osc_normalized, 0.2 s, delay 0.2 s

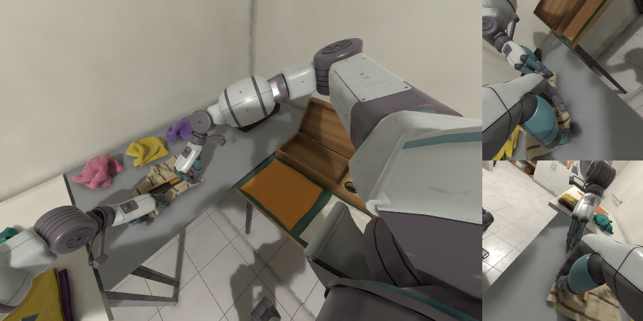R 609 -195 849, 0 0 -100, 0 100 0, 0, tips 21 53 153, 28 65 155, 4 61 155. L 608 1 824, 31 -8 -95, 0 100 -9, 39, tips 21 -29 153, 30 -87 154, 6 -89 155. Base. Head -45 48. Camera 184 -56 1411, 47 -47 -74, -71 -71 0

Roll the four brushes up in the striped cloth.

[0.000, 0.000, 0.000, 0.000, 0.000, 0.000, 0.99, 0.000, 0.000, 0.000, 0.000, 0.000, 0.000, 0.000, 0.000, 0.000, 0.000, 0.000, 0.000, 0.000, 0.000, 0.000, 0.52, 0.001, -0.008, 0.000, 0.000, 0.023, 0.000, 0.000, -0.014, 0.001, 0.000, 0.000, 0.000, 0.000, 0.000]
